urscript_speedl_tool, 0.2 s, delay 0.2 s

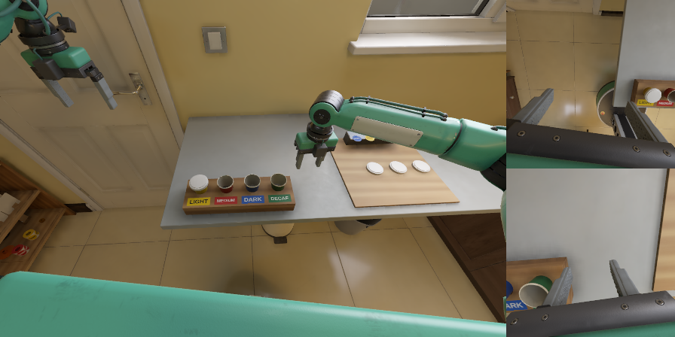R 183 486 434, 0 100 1, 99 0 14, 58. L -417 271 452, 0 100 0, 100 0 -9, 110. Base. Camera 581, 0 76 65, 100 0 0

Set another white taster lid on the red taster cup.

speedl(in_tool([0.011, 0.237, 0.035, -0.03, -0.01, -0.01]), a=5) # right
rq_move(110) # right
speedl(in_tool([0.000, 0.000, 0.000, 0.00, 0.00, 0.00]), a=5) # left
rq_move(0) # left
set_base([0.000, 0.000, 0.00])
